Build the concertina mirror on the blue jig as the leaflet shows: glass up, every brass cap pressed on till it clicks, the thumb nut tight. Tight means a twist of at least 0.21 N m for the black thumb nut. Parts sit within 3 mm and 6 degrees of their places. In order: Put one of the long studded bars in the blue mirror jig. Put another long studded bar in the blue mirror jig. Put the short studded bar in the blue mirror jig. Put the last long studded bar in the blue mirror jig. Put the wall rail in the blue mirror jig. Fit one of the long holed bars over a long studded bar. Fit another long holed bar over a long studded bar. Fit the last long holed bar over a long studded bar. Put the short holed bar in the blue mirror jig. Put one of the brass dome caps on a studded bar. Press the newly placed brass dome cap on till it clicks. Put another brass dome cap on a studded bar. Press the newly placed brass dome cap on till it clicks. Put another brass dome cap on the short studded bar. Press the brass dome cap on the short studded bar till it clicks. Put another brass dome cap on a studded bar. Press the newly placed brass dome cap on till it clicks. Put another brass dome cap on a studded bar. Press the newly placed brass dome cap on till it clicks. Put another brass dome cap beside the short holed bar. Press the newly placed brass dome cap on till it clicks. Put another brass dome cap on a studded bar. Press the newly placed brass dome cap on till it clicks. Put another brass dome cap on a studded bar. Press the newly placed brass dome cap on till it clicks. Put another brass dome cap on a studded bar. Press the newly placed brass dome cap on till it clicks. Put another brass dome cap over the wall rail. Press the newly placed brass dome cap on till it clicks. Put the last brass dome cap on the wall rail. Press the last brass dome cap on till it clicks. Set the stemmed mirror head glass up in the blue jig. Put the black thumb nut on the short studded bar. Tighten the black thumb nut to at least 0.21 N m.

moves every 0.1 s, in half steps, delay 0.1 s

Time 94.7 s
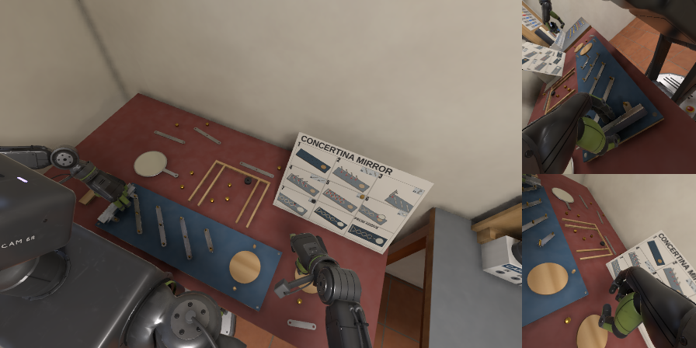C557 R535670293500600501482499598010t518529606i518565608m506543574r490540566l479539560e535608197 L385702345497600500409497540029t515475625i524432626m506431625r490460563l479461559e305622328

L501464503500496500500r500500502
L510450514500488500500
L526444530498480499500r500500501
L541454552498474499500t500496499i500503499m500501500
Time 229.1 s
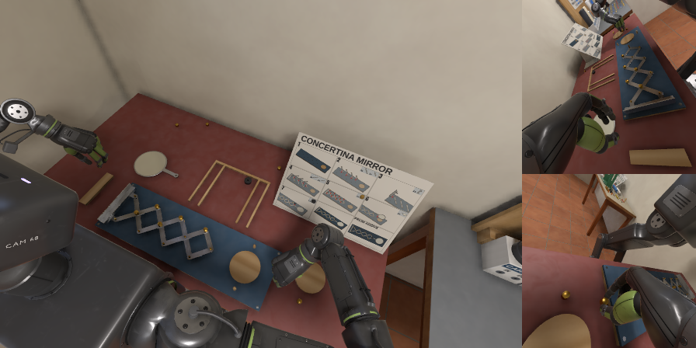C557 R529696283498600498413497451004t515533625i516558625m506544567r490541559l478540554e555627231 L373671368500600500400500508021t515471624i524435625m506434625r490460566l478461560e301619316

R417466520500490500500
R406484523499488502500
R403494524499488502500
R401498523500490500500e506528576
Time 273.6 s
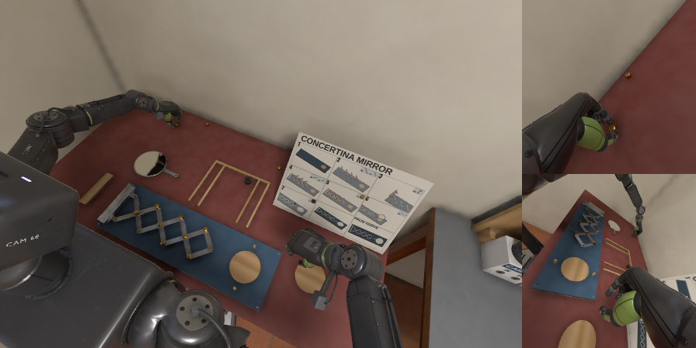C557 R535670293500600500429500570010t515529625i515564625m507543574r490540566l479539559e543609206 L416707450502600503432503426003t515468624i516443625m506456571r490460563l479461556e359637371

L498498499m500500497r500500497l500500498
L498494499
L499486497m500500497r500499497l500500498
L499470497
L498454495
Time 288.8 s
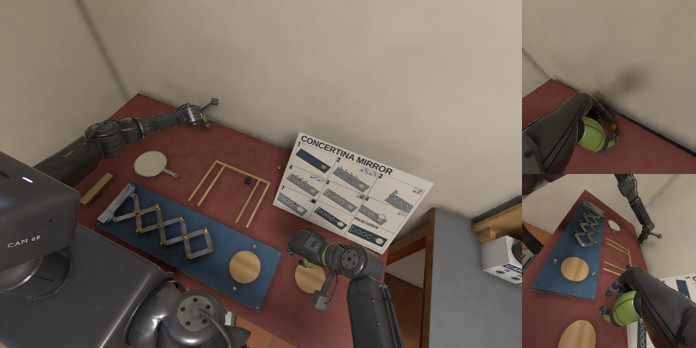C557 R535670293500600500429500570010t515529625i515564625m507543574r490540566l479539559e543609206 L450707452528594519550503413006t515470625i516441626m507457574r490460566l479461560e393644370

Lt500497499i501504498
Lt500493498i501508497m500500499r500500498l500500499
Lt500490497i501509496m500500497r500500497l501500497
Lt500490497
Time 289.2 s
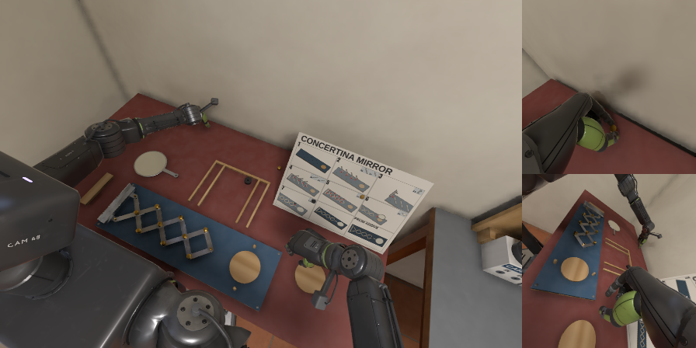C557 R535670293500600500429500570010t515529625i515564625m507543574r490540566l479539559e543609206 L450707452528594519550503413004t516470625i516444626m507457574r490460566l478461560e393644370

Lt500490497i501509497m500500497r500500497
Lm500500497r500500497l501500498
Lm500500497l501500498
Lm500500497r500500497l500500498
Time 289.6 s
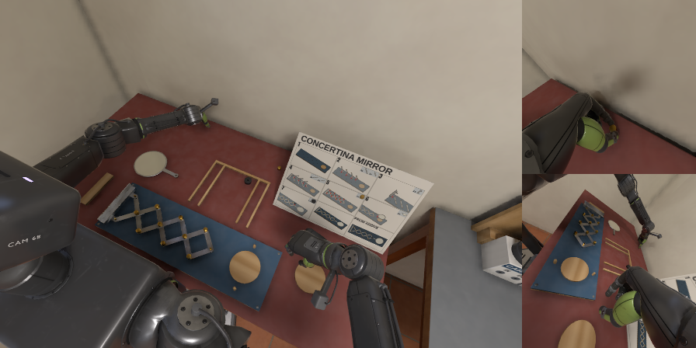C557 R535670293500600500429500570010t515529625i515564625m507543574r490540566l479539559e543609206 L450707452528594519550503413004t516469624i516444626m507457570r490460562l479461556e393644370

L498496499m500500497l500500498
L496490499
L496480499t500492498i501508497m500500497r500499497l500499498
L499462497502502501500t501495499i501505499m500499498r500499498
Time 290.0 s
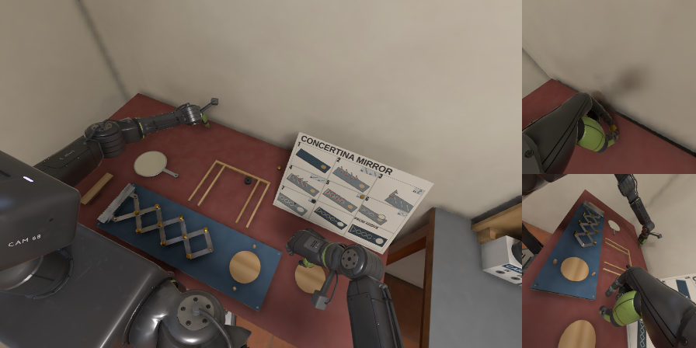C557 R535670293500600500429500570010t515529625i515564625m507543574r490540566l479539559e543609206 L449707452528594519550503414004t515469624i516444626m507456567r490460559l479461554e393644370

L498448495500504500500m500499500r500498499l500499500
L489434483500510500500t501494499m500500502r500499501
L479430468500518500500r500500502l500500502
L464442445500526500500e396476509
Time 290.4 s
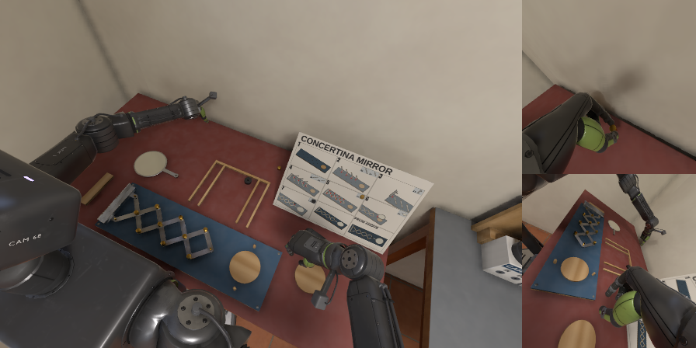C557 R536670293500600500429500570010t515529625i515564625m507543574r490540566l479539559e543609206 L449697451529594519547503412004t515469624i516443626m507456566r490458558l479459553e386640372

L454462425500530500500i501507498e386478501
L447482414498532499500t501493498i501508497
L448496410498532499500t501492498i501509497m500500499r499499499l500500499
L448500410498534499500t501491498m500499498r499499498l500499498
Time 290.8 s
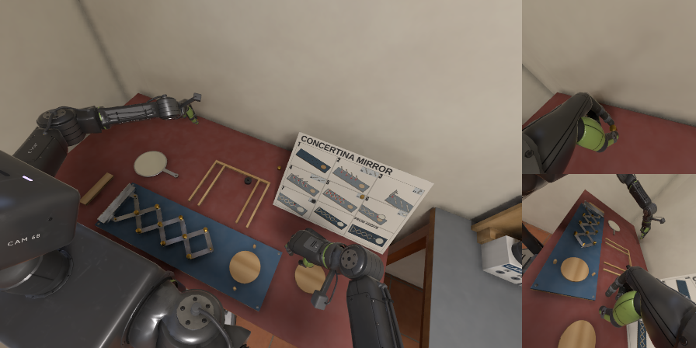C557 R535670293500600500429500570010t515529625i515564625m507543574r490540566l479539559e543609206 L441688436532594513528504404004t515469625i516444626m507456567r490459560l478460555e363636372

L448500410498534499500t501490497i502509497e403486469
L448502410498534499500m500499498r500499498l501499498
L448502410498534499500m500500498r500499498
L446502410497532501500m500500498l500500498
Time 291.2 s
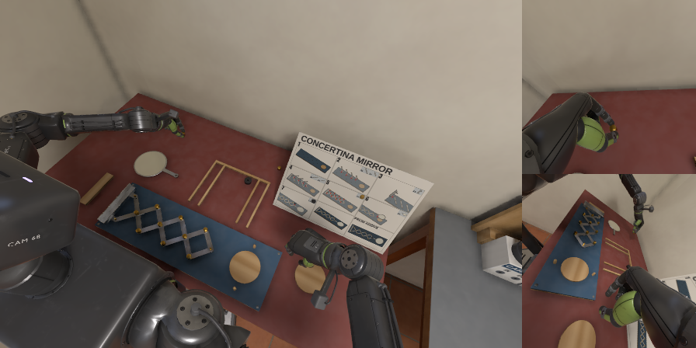C557 R535670293500600500429500570010t515529625i515564625m507543574r490540566l479539559e543609206 L430688417534594505505504400004t516468624i517444626m507455565r490458558l478459553e342634365

L448500410499532502500
L448500410500534500500
L448500410498534499500
L448502410498534499500
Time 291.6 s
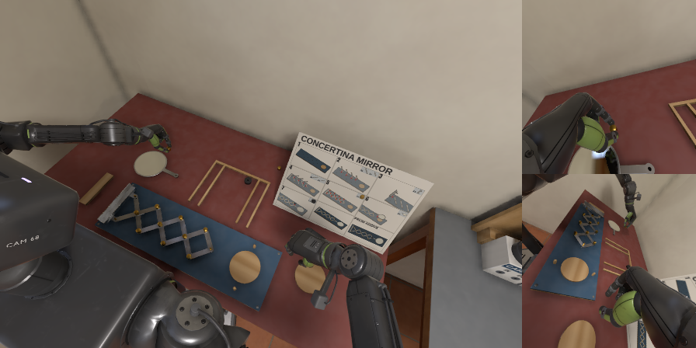C557 R535670293500600500429500570010t515529625i515564625m507543574r490540566l479539559e543609206 L420688398534594497481504402004t516468624i517444626m507455563r490457556l478459551e325631354

L450500411498532499500
L450500411500532500500
L450502411500534500500
L449502413498534499500
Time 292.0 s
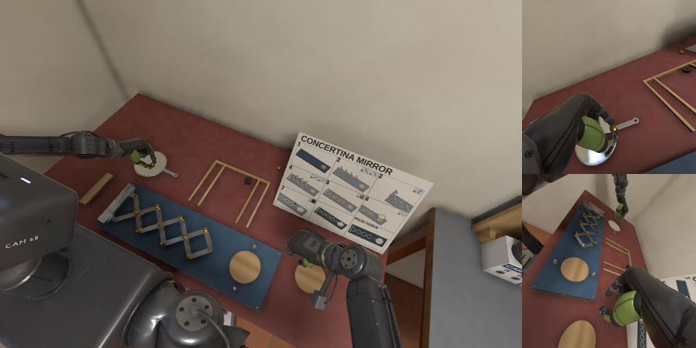C557 R535670293500600500429500570010t515529625i515564625m507543574r490540566l479539559e543609206 L409688379532594489458504409004t516468624i517444626m507455563r490457556l478459551e312625339

L451504415498532499500
L458514426497528501500
L468522445499522502500
L482530466500516500500
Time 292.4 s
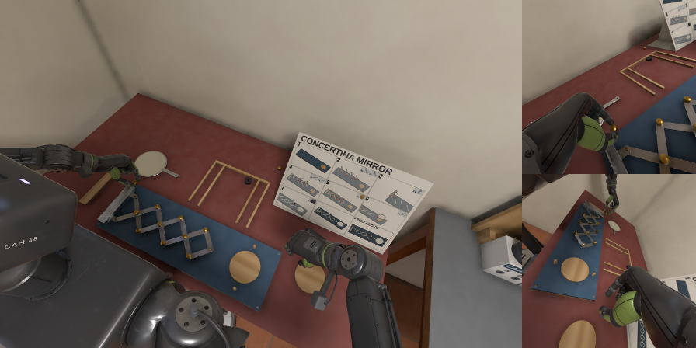C557 R535670293500600500429500570010t515529625i515564625m507543574r490540566l479539559e543609206 L399690360528594482439503421004t516468624i517444626m507455563r490457556l478459551e304618324

L491532484498512499500t502493499i500507498l501500501
L497520497t502495499i500505498m500500502r500501502l501500502
L500506500m500501503r500501503l501501503
Lm500501504
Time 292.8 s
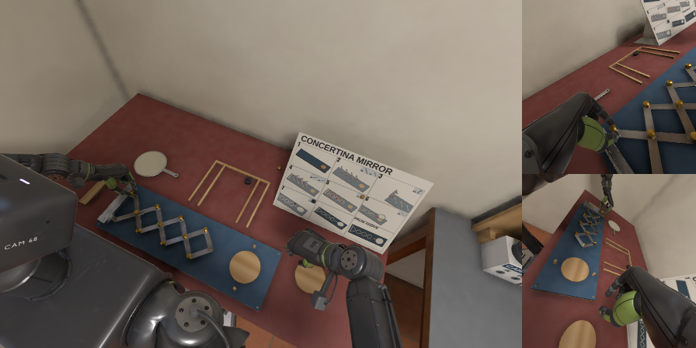C557 R535670293500600500429500570010t515529625i515564625m507543574r490540566l479539559e543609206 L396695355527594479432503427004t516469625i516443626m507455563r490457557l478459551e304616323

Lt500495499r500501502
hold
hold
L499500502
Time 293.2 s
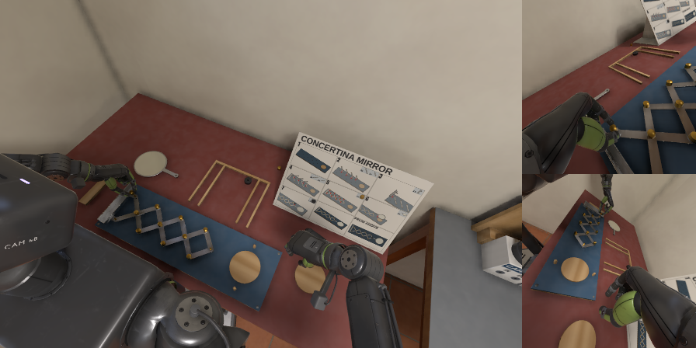C557 R535670293500600500429500570010t515529625i515564625m507543574r490540566l479539559e543609206 L396695355527594479432503427004t517469625i516443626m507456567r490459560l479460554e304617323

L501500503
hold
hold
hold
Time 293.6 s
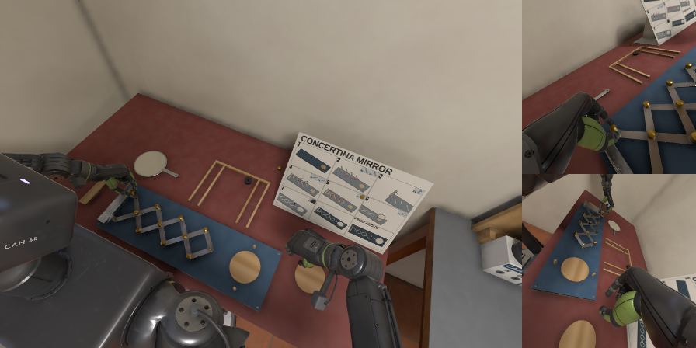C557 R535670293500600500429500570010t515529625i515564625m507543574r490540566l479539559e543609206 L396696356527594479432503427004t517469625i516443626m507456567r490459560l479460554e304617324

L500500500
L501504498
L503506499
L503506499
L503508499
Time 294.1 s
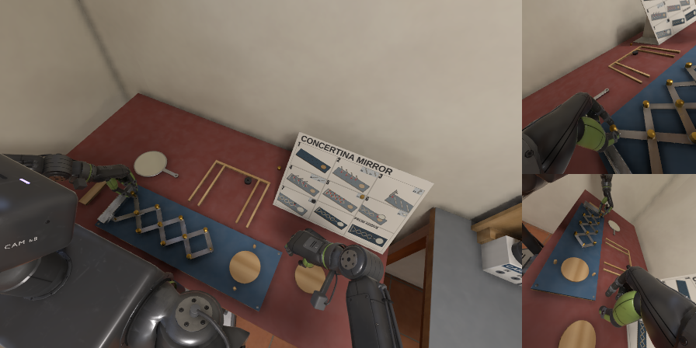C557 R535670293500600500429500570010t515529625i515564625m507543574r490540566l479539559e543609206 L397697355527594479432503427004t517469625i516443626m507456567r490459560l479460554e304617324

L501510498t499494499m500500501l500500501
L500510500
L500508500
L500506500
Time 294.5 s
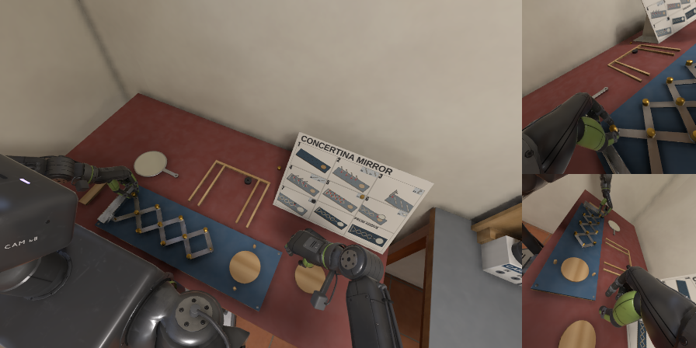C557 R535670293500600500429500570010t515529625i515564625m507543574r490540566l479539559e543609206 L397699355527594479432503427004t516469625i516443626m507456568r490459560l478460554e304618325

L499504502
L499504502
hold
hold
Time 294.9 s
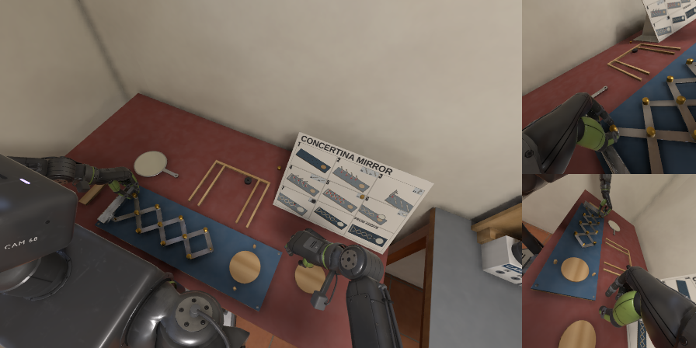C557 R535670293500600500429500570010t515529625i515564625m507543574r490540566l479539559e543609206 L397700355527594479432503427004t516469625i516443626m507456568r490459560l478460555e305619326

hold
Lt500497499i500502499
Lt500501500i500501500
Lt500502500i500498500
L500500500t500504500i500496500
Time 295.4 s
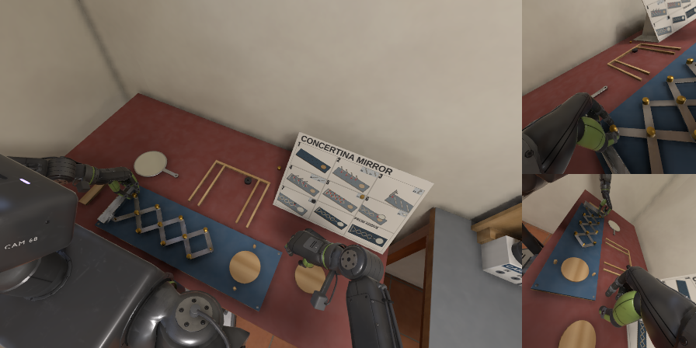C557 R535670293500600500429500570010t515529625i515564625m507543574r490540566l479539559e543609206 L397700355527594479432503427006t516470625i516443626m507456568r490459560l478460555e305619326

Lt500505500i499492500m500500502r500500502l500500501
Lt500502500i499493500m500501503l501501502
Lt499498500i499496500m500501504r500500503l501502503
Ll501501503
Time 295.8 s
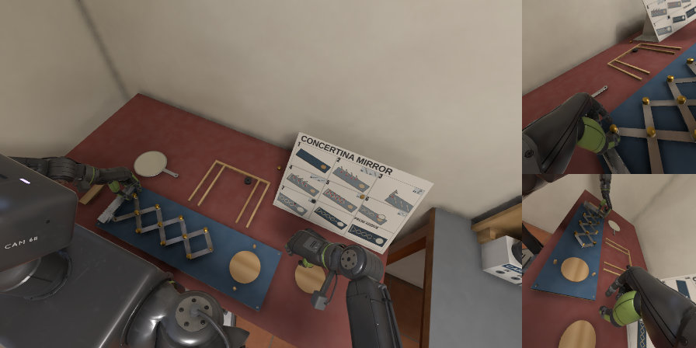C557 R535670293500600500429500570010t515529625i515564625m507543574r490540566l479539559e543609206 L397700355527594479432503427013t516474625i515436626m507457571r490459562l478460556e305619326

Lm499500502r500500502
Lt500499499m499499502r500500502
L498494499l500500501
L497486497l500500501
L492482491r500501501
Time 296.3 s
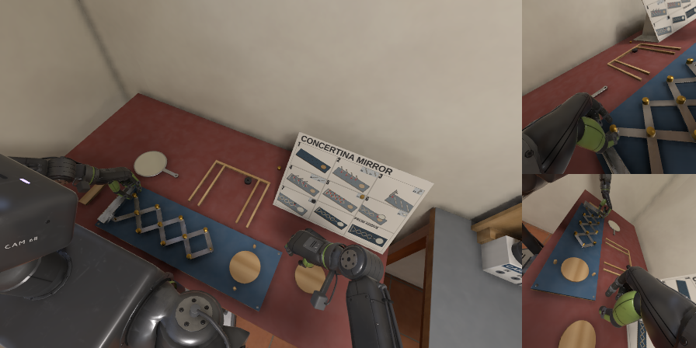C557 R535670293500600500429500570010t515529625i515564625m507543574r490540566l479539559e543609206 L397700355527594479432503427010t515471624i515435626m506456574r490459565l479461559e305619326

L484484484
L481490481e488488468
L485496482e493492477
L491500489e494496485
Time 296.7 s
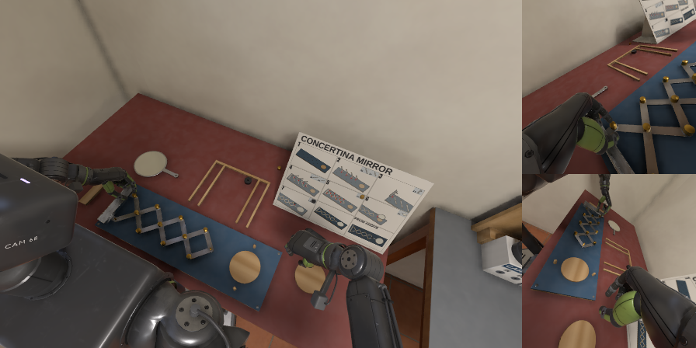C557 R535670293500600500429500570010t515529625i515564625m507543574r490540566l479539559e543609206 L394697352527594479432503427010t515471624i515435626m506456574r490460566l479461559e303616321

L494504494e499496496
L497504501
L499508502
L500512500
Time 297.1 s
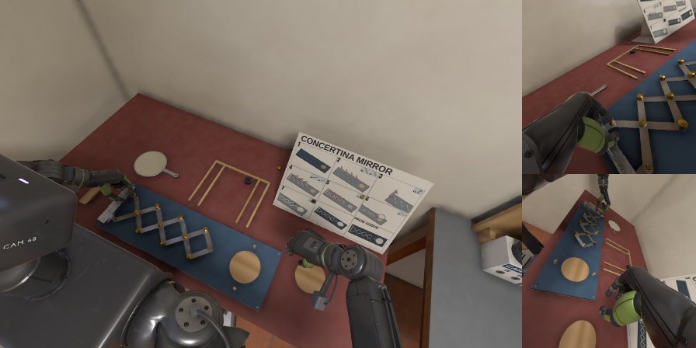C557 R535670293500600500429500570010t515529625i515564625m507543574r490540566l479539559e543609206 L393697351527594479432503427010t515471624i515436626m506456574r490460566l479461559e302615319

L498516499
L498516499
L496516499
Li499496501
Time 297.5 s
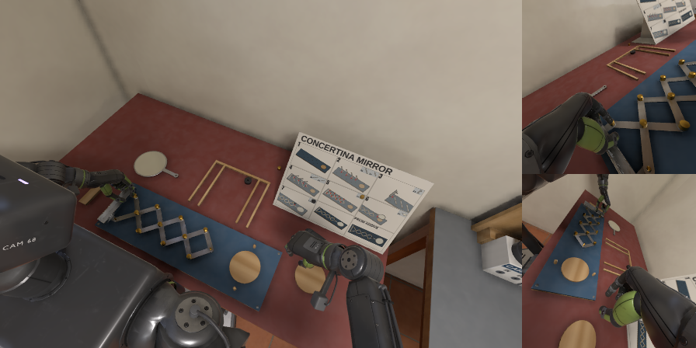C557 R535670293500600500429500570010t515529625i515564625m507543574r490540566l479539559e543609206 L393698351528594480432505427009t515471624i516438625m506456574r490460566l479461559e302615319

hold
Li499495501
L496510499
L496502499i499495501
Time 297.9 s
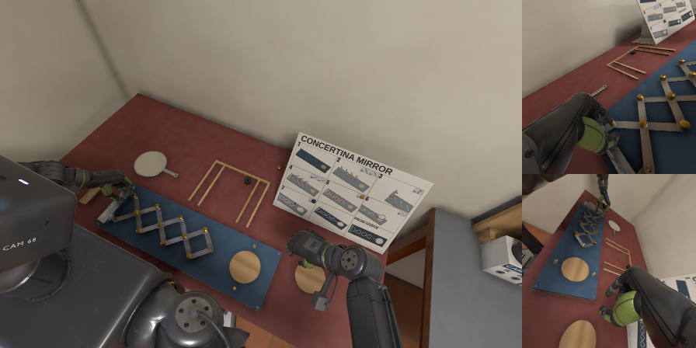C557 R535670293500600500429500570010t515529625i515564625m507543574r490540566l479539559e543609206 L393698351528594480432505427009t515471624i516438624m506456574r490460566l479461559e302615319

L498498499i499495501
L503498499i499496501
L504502499
L502508501i499497501
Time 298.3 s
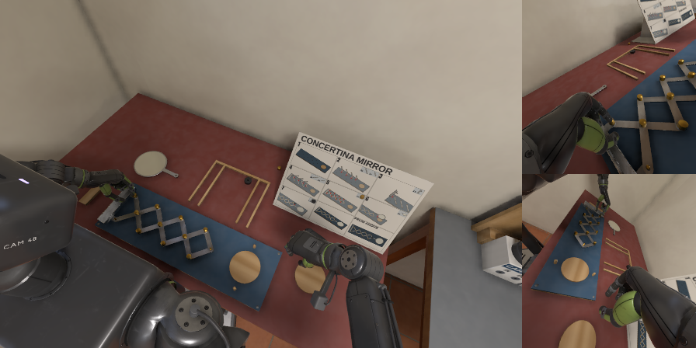C557 R535670293500600500429500570010t515529625i515564625m507543574r490540566l479539559e543609206 L393697351527594479432503427011t515471624i515435625m506456574r490460566l479461559e302615319

L500512500
L500516500
L501518498
Li499495502
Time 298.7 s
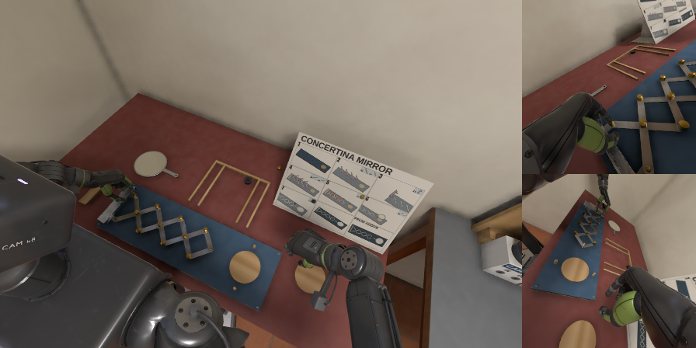C557 R535670293500600500429500570010t515529625i515564625m507543574r490540566l479539559e543609206 L394698351528594480432504427009t515471624i515437625m506456574r490460566l479461559e302615320

L499516497
Li499494502
Li498493502
L499512497
L499500497i498492502
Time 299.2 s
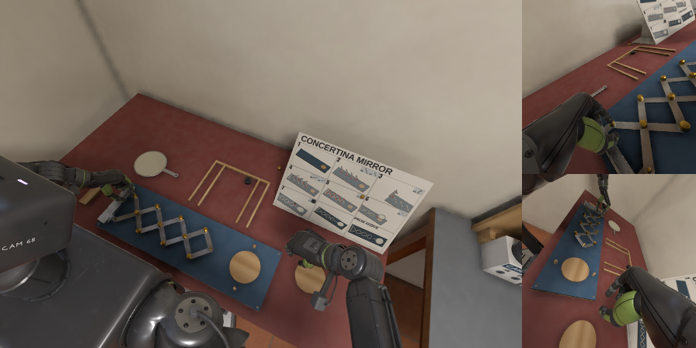C557 R535670292500600500429500570010t515529625i515564625m507543574r490540566l479539559e543609206 L394698351528594481432505427009t515471624i515438625m506456574r490460566l479461559e302616320

L501488498
L502476501
L500466500i500502499
L501458498i501504498
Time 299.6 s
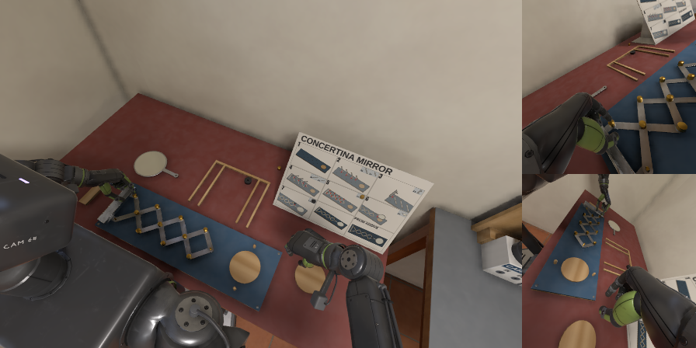C557 R535670293500600500429500570010t515529625i515564625m507543574r490540566l479539559e543609206 L394695351527594479432503427013t515471624i514431627m506456574r490460566l479461559e302614318

L500462500i501504498
L499476502
L499488504
hold
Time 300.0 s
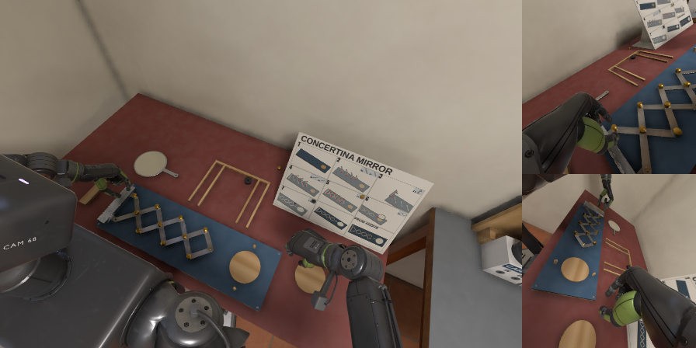C557 R535670293500600500429500570010t515529625i515564625m507543574r490540566l479539559e543609206 L393688351527594479432503427010t515471624i515436625m506456574r490460566l479461559e302611315

hold
hold
B500496500
B500485500
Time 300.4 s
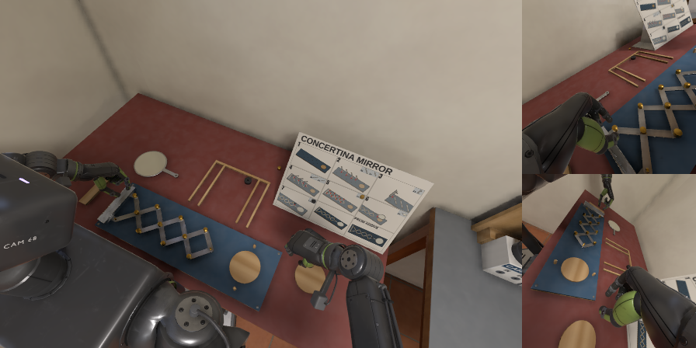C557 R535670293500600500429500570010t515529625i515564625m507543574r490540566l479539559e543609206 L393687351527594479432503427010t515471624i515436625m506456574r490460566l479461559e302610315

B499470500
B499460500
B499459501
B500467501
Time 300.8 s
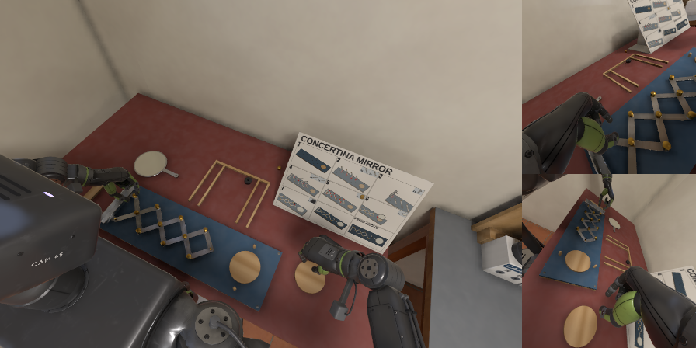C557 R547670287500600500429500570010t515529625i515564625m507543574r490540566l479539559e553609202 L405687345527594479432503427010t515471624i515436625m506456574r490460566l479461559e311611310

B500481500
hold
hold
hold
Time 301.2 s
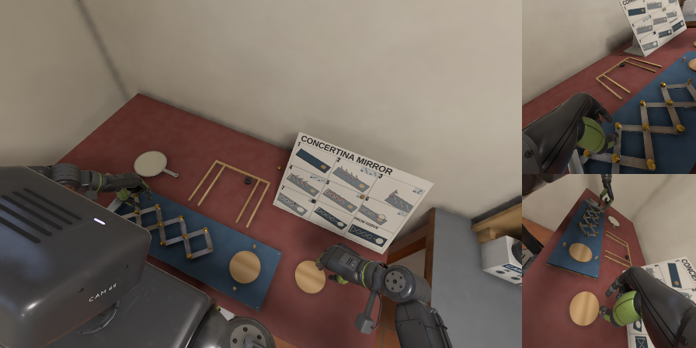C557 R554670284500600500429500570010t515529625i515564625m507543574r490540566l479539559e562609198 L412687342526594479432503427010t515471624i515436625m506456574r490460566l479461559e320610306

hold
hold
hold
hold
